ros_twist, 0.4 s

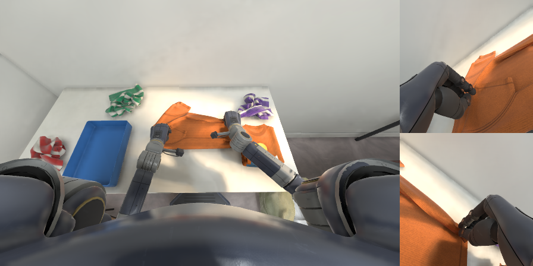R 504 -146 35, 41 0 -91, 91 1 41, 0, tips 15 41 125, 22 53 126, 4 50 126, -13 47 122, -28 49 109. L 414 162 62, 41 0 -91, -91 -1 -41, 0, tips 14 -46 118, 26 -53 126, 3 -49 126, -13 -51 121, -27 -53 109. Base. Head 0 62. Camera 96 0 660, 47 0 -88, 0 -100 0

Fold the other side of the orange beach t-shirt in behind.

right_twist: {linear: {x: -0.008, y: 0.002, z: -0.023}, angular: {x: 0.00, y: -0.13, z: 0.00}}
right_gripper: {position: 0.000}
right_thumb: {thumb_x: 0.000, thumb_y: 0.000, thumb_z: 0.000}
right_index: {index_x: 0.000, index_y: 0.000, index_z: 0.000}
right_middle: {middle_x: 0.000, middle_y: 0.000, middle_z: 0.000}
right_ring: {ring_x: 0.000, ring_y: 0.000, ring_z: 0.000}
right_little: {little_x: 0.000, little_y: 0.000, little_z: 0.000}
left_twist: {linear: {x: -0.027, y: 0.000, z: -0.068}, angular: {x: 0.00, y: -0.14, z: 0.00}}
left_gripper: {position: 0.000}
left_thumb: {thumb_x: -0.001, thumb_y: -0.015, thumb_z: -0.006}
left_index: {index_x: -0.008, index_y: 0.015, index_z: -0.004}
left_middle: {middle_x: 0.001, middle_y: 0.007, middle_z: -0.004}
left_ring: {ring_x: 0.000, ring_y: 0.000, ring_z: 0.000}
left_little: {little_x: 0.000, little_y: 0.000, little_z: 0.000}
cmd_vel: {linear: {x: 0.000, y: 0.000}, angular: {z: 0.000}}
head: {pan: 0.00, tilt: 0.00}
